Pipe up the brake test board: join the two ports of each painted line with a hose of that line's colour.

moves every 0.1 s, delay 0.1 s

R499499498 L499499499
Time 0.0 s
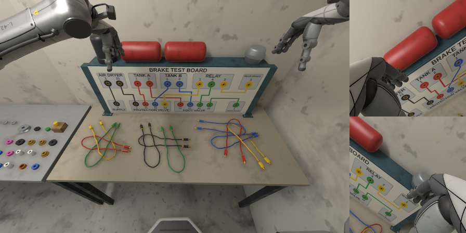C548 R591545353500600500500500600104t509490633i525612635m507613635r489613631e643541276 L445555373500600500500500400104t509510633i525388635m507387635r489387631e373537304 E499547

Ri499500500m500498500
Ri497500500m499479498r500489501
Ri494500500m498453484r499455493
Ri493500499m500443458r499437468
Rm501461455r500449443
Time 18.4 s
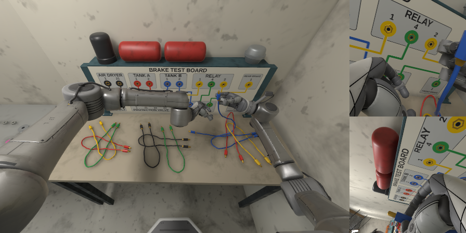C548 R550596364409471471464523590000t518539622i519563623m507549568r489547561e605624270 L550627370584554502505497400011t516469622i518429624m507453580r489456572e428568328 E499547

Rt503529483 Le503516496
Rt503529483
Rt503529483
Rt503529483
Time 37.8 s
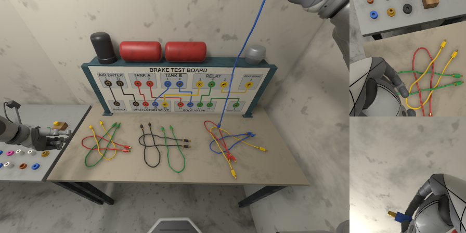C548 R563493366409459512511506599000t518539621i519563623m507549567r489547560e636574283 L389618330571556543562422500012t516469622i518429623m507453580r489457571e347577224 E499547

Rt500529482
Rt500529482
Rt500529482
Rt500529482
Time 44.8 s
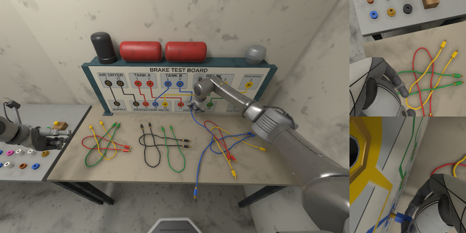C548 R528650405441572537576564494001t518539621i520563623m507549568r489546560e586589317 L390618329571556543562422500012t516469622i518429623m507453580r489457571e347577224 E499547

R501499501501501500500t500528485i505475484
R501499501504503500500t501532482i506472481
R501499502506505500500t501532482
R501498506505504500500t501534481i506470480
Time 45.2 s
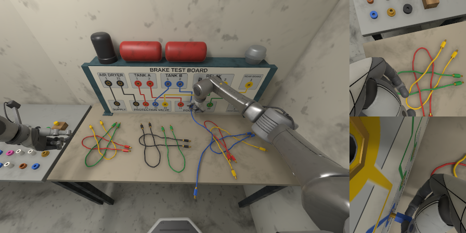C548 R528650406442572539576564494001t518539621i519563623m507549568r489546560e586590317 L390618329571556543562422500012t516469622i518429623m507453580r489457571e347577224 E499547

R502498509t501533481
R502498512t501533480i506470479
R503498515t501533480
R502498512t501533480
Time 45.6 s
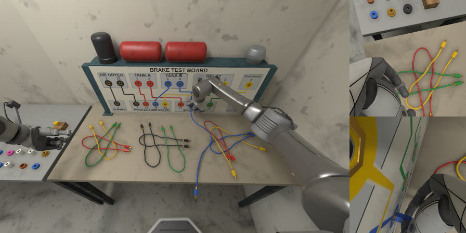C548 R527650409444570543576565494000t518539621i519563623m507549568r489546560e584589318 L390618330571556543562422500012t516469622i518429623m507453580r489457571e347577225 E499547

R503498511t504532482i507469477
Rt504532482
Rt504532482
Rt504532482
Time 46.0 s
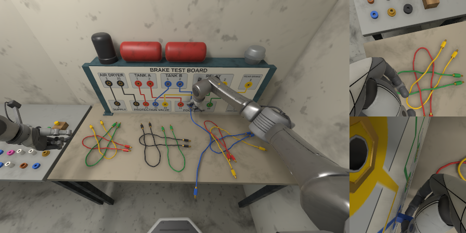C548 R527650410444570543576565494000t518539622i519563623m507549568r489546560e584589319 L390618330571556543562422500012t516469622i518429623m507453580r489457571e347577226 E499547

Rt504532482
Rt504532482
Rt504532482
Rt504532482
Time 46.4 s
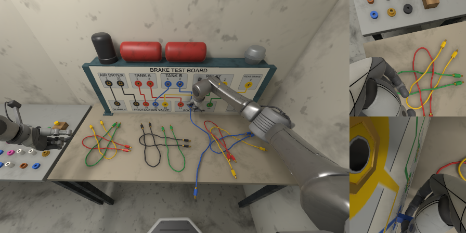C548 R528650410444570543576564494000t518539622i519563623m507549568r489546560e584589319 L390618330571556543562422500012t516469622i518429623m507453580r489457571e347577226 E499547

Rt504532482
Rt504532482
Rt504532482
Rt504532482
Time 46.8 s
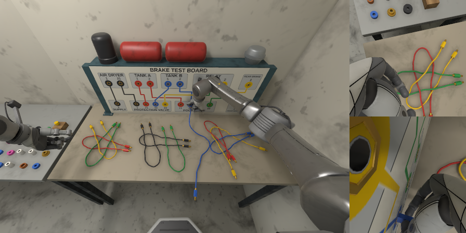C548 R528650410444570543576564494000t518539622i519563623m507549568r489546560e584589319 L390618330571556543562422500012t516469622i518429623m507453580r489457571e347577226 E499547

Rt504532482
Rt504532482
Rt504532482
Rt504532482
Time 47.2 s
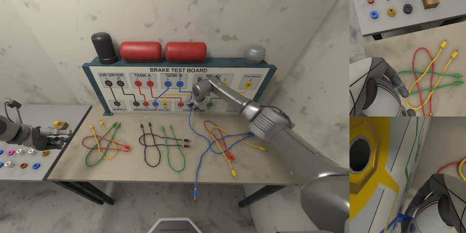C548 R528650410444570543576564494000t518539622i519563623m507549568r489546560e584589319 L390618330571556543562422500012t516469622i518429623m507453580r489457571e347577226 E499547

R502498505t504532482
R502498500t503528486i506473482
R502498498t501512495i502487494
Rt500499500i500500501
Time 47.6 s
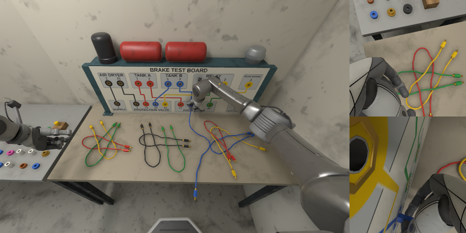C548 R528650409444570544576565494000t518539622i519563623m507549568r489546560e585589318 L390618330571556543562422500012t516469622i518429623m507453580r489457571e347577225 E499547

Ri500501500
hold
Rt500499499i500501499
Rt500498500i500502500
